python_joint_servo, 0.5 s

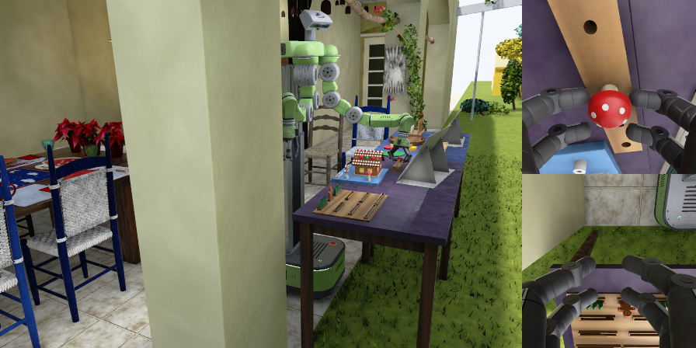R joints 81 -31 93 51 122 146 -50, 145 -568 1014, 1 -1 -100, -1 100 -1, 25, tips 18 -20 147, 18 21 147, -18 20 147, -18 -20 146. L joints 8 5 38 47 153 119 -64, 521 203 835, -7 -25 -97, 96 -28 0, 33, tips 18 24 131, 18 -25 130, -18 -24 130, -18 24 130. Torso joints 790. Base. Camera 890 -2220 1447, -46 84 -27, 88 47 -4
right.servo_j([1.407, -0.549, 1.617, 0.893, 2.125, 2.551, -0.866])
right.gripper.move(0.025)
right.move_thumb(0.018, -0.020, 0.147)
right.move_index(0.018, 0.021, 0.147)
right.move_middle(-0.018, 0.020, 0.147)
right.move_ring(-0.018, -0.020, 0.146)
left.servo_j([0.146, 0.092, 0.672, 0.818, 2.670, 2.084, -1.119])
left.gripper.move(0.033)
left.move_thumb(0.018, 0.024, 0.131)
left.move_index(0.018, -0.025, 0.130)
left.move_middle(-0.018, -0.024, 0.130)
left.move_ring(-0.018, 0.024, 0.130)
torso.move(0.790)
base.move(0.000, 0.000, 0.000)

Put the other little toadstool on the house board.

right.gripper.move(0.024)
right.move_thumb(0.018, -0.020, 0.146)
right.move_ring(-0.018, -0.020, 0.147)
left.servo_j([0.145, 0.086, 0.674, 0.824, 2.670, 2.077, -1.115])
left.gripper.move(0.021)
left.move_thumb(0.018, 0.020, 0.131)
left.move_index(0.018, -0.017, 0.130)
left.move_middle(-0.018, -0.015, 0.130)
left.move_ring(-0.018, 0.017, 0.130)
